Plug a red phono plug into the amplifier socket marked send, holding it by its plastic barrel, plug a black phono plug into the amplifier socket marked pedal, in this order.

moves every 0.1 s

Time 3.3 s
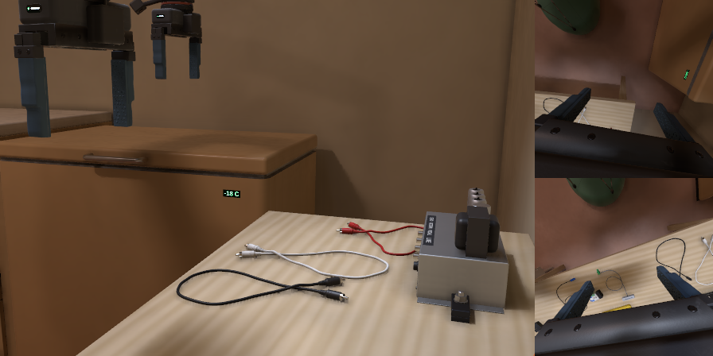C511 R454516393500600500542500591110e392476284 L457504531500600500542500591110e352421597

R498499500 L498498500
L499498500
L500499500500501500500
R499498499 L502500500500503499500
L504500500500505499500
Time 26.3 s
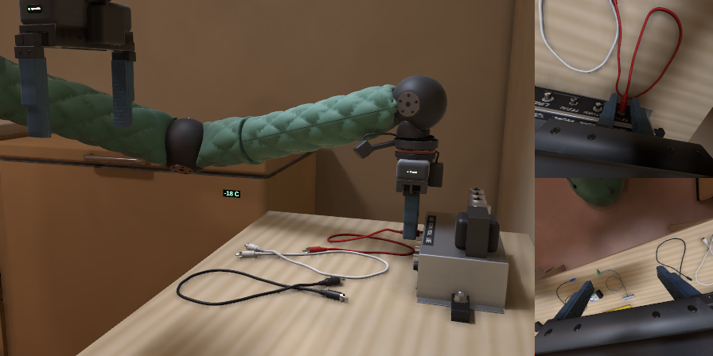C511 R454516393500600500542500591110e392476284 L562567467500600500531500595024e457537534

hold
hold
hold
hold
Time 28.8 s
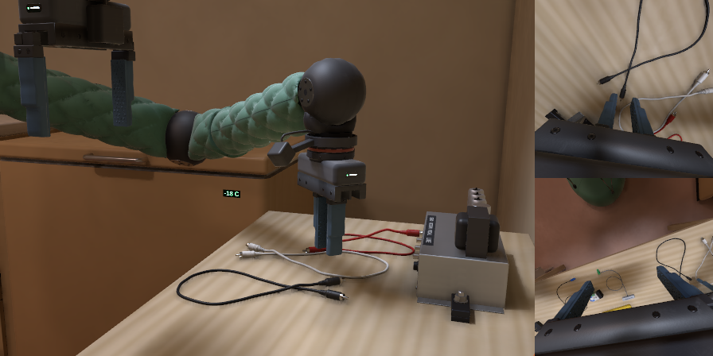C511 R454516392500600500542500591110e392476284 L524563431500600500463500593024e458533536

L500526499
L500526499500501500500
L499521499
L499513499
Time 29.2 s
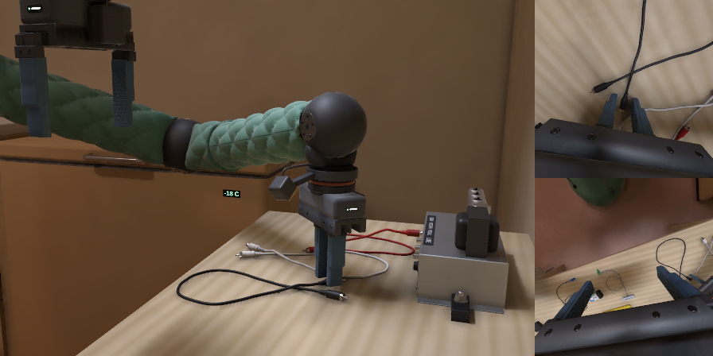C511 R454516393500600500542500591110e392476284 L524573431500600500464500593024e456537535

L499506500
L499503500
hold
hold
hold
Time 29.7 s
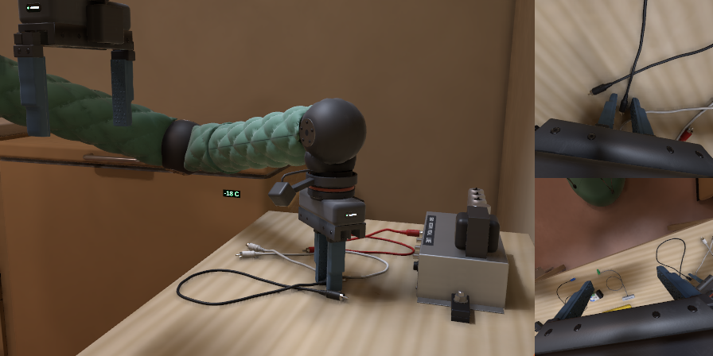C511 R454516392500600500542500591110e392476284 L524574431500600500464500593024e456538536

L499500500500500500476
hold
hold
hold
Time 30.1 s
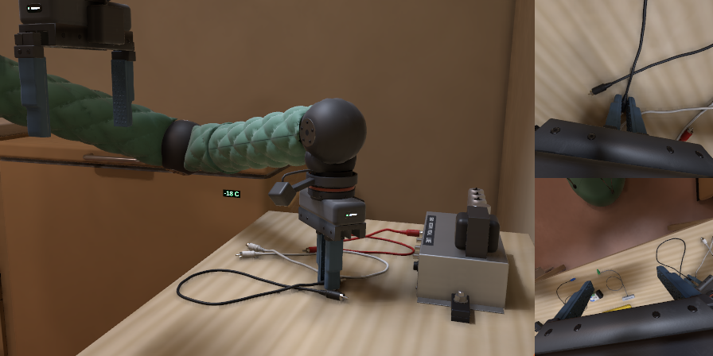C511 R454516392500600500542500591110e392476284 L524574431500600500464500593010e456538536

hold
hold
L499489500500504500500
L501478502500509500500
L511471513500517500500
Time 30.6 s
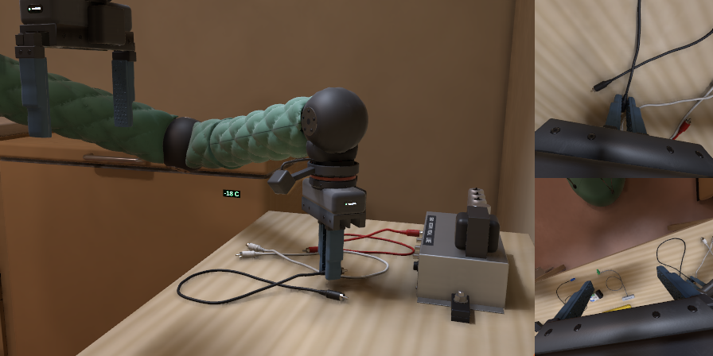C511 R455516393500600500542500591110e392476284 L525569431500600500472500596010e457537536

L522473526500524500500e505480505
L531483536500528500500e503480509
L534494537500528499500
R499499500 L534502533500526500500
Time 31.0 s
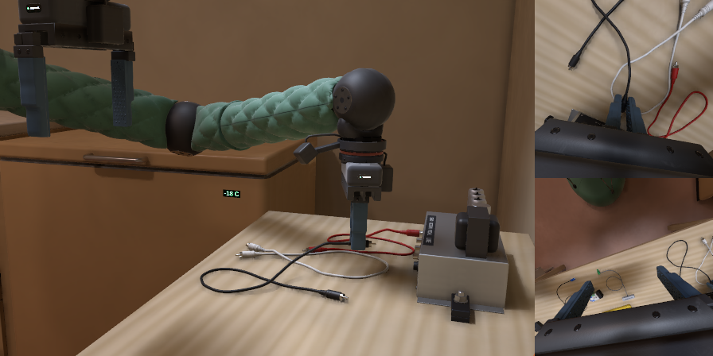C511 R454516393500600500542500591110e392476284 L538565446500600500511500599010e457529541

L530503523500522500500
L524503512501515499500
L518503503501510499500
R498498499 L513501497
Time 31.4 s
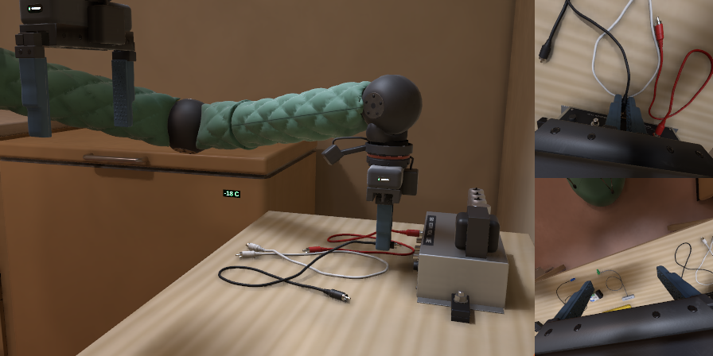C511 R454516393500600500542500591110e392476284 L548567450499600500531500595010e458527539

L509499496500502499500
L506498498
L504498498
L502499498
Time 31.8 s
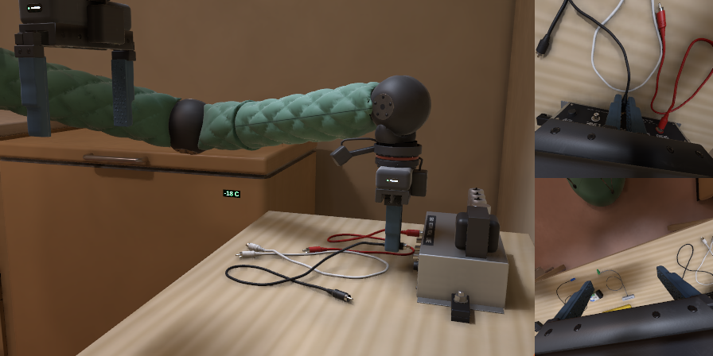C511 R454516393500600500542500591110e392476284 L551567450500600500532500595010e459527537

R498499500 L501498498
L500498499
hold
hold
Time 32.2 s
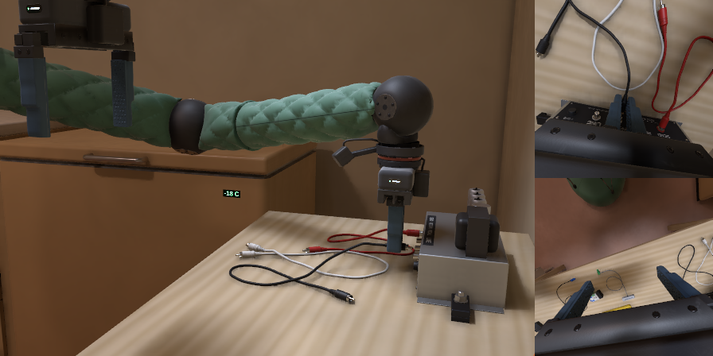C511 R454516393500600500542500591110e392476284 L551567449500600500532500595010e460527536

hold
hold
hold
hold
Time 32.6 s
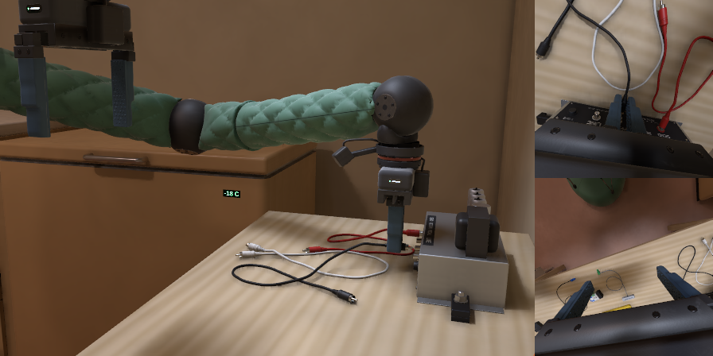C511 R454516393500600500542500591110e392476284 L551567449500600500532500595010e460527536

hold
hold
hold
hold
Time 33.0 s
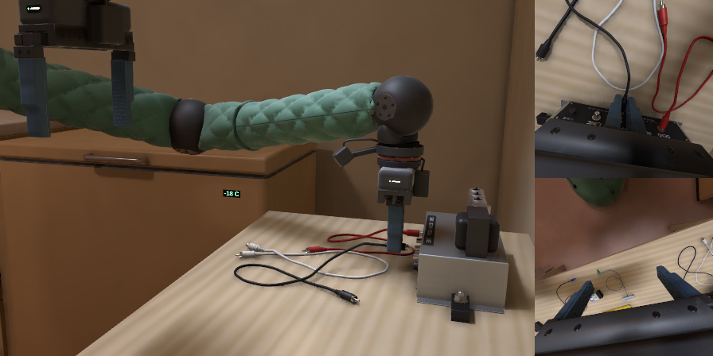C511 R454516393500600500542500591110e392476284 L551567449500600500532500595010e460527536

hold
hold
hold
hold
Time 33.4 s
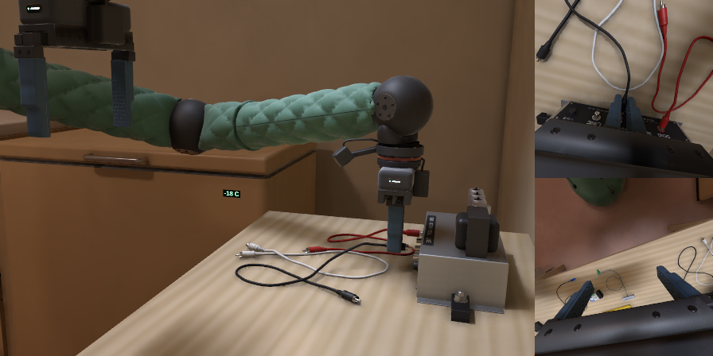C511 R454516393500600500542500591110e392476284 L551567449500600500532500595010e460527536

hold
hold
hold
hold
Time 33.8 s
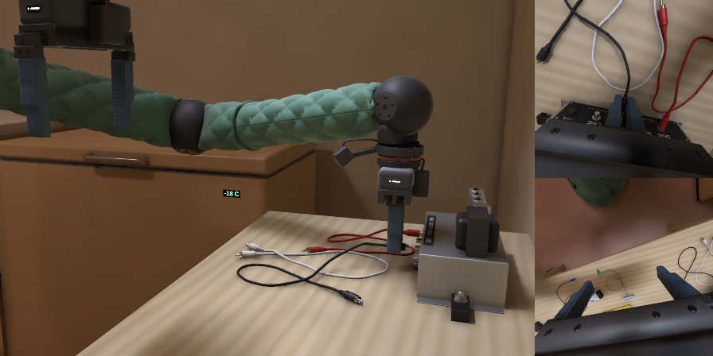C511 R454516393500600500542500591110e392476284 L551567449500600500532500595010e460527536

hold
hold
hold
hold
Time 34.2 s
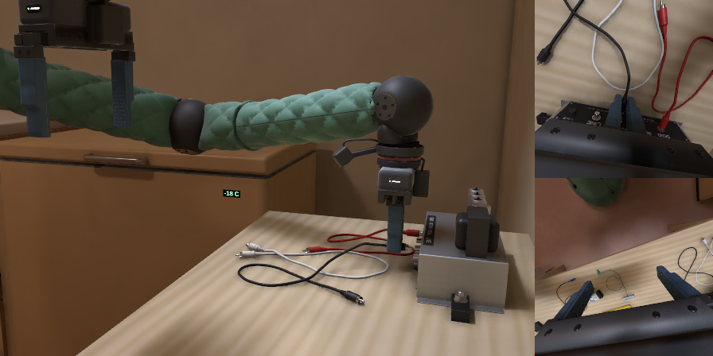C511 R454516393500600500542500591110e392476284 L551567449500600500532500595010e460527536

hold
hold
hold
hold
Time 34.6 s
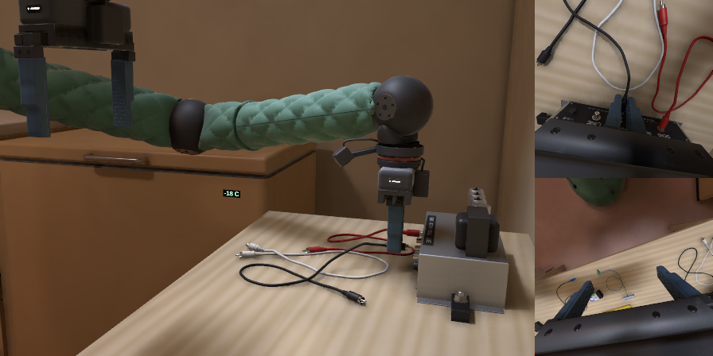C511 R454516393500600500542500591110e392476284 L551567449500600500532500595010e460527536

hold
hold
hold
hold
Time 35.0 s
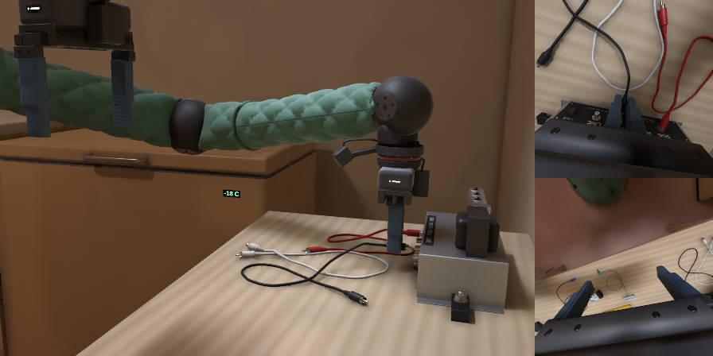C511 R454516393500600500542500591110e392476284 L551567449500600500532500595010e460527536

hold
hold
hold
hold
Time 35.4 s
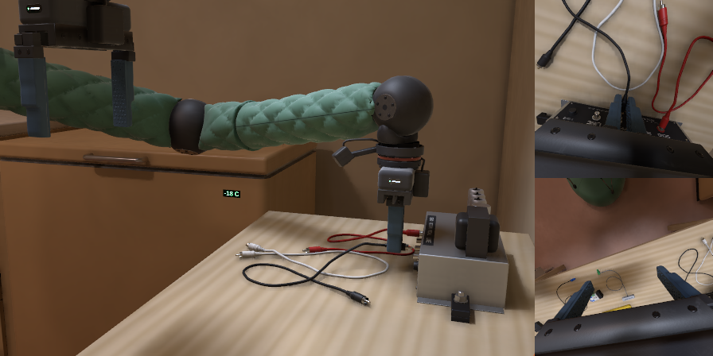C511 R454516393500600500542500591110e392476284 L551567449500600500532500595010e460527536

hold
hold
hold
hold
